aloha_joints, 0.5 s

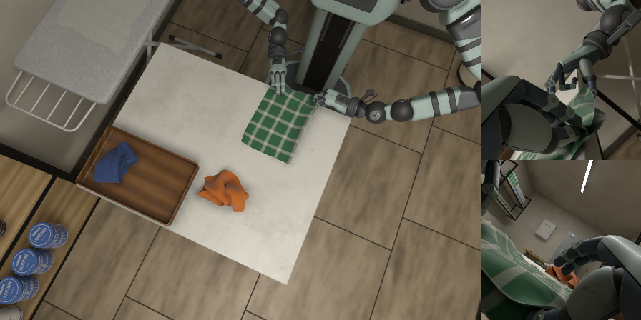R joints -1 46 91 116 -69 -8 -149, 314 -88 11, 69 43 -58, 62 6 78, 55, tips 13 6 104, 20 73 105, 5 73 105, -8 33 55. L joints 53 59 81 117 9 -19 -138, 302 39 24, 0 -57 -82, 0 82 -57, 0, tips 11 -33 105, 22 -39 104, 4 -42 106, -8 -36 47. Torso joints 760. Base. Camera 867 10 1065, -24 -12 -96, -41 91 -1
[0.918, 1.026, 1.414, 2.046, 0.151, -0.334, -2.412, 0.00, 0.011, -0.033, 0.105, 0.022, -0.039, 0.104, 0.004, -0.042, 0.106, -0.008, -0.036, 0.047, -0.012, 0.801, 1.581, 2.029, -1.197, -0.143, -2.597, 0.68, 0.013, 0.006, 0.104, 0.020, 0.073, 0.105, 0.005, 0.073, 0.105, -0.008, 0.033, 0.055, 0.760, 0.000, 0.000, 0.000]

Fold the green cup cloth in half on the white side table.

[0.919, 1.026, 1.414, 2.045, 0.151, -0.335, -2.412, 0.00, 0.015, -0.056, 0.094, 0.017, -0.031, 0.100, 0.004, -0.030, 0.099, -0.008, -0.036, 0.047, 0.001, 0.801, 1.584, 2.030, -1.190, -0.130, -2.594, 0.68, 0.013, 0.005, 0.104, 0.019, 0.073, 0.105, 0.005, 0.073, 0.105, -0.008, 0.033, 0.055, 0.760, 0.000, 0.000, 0.000]
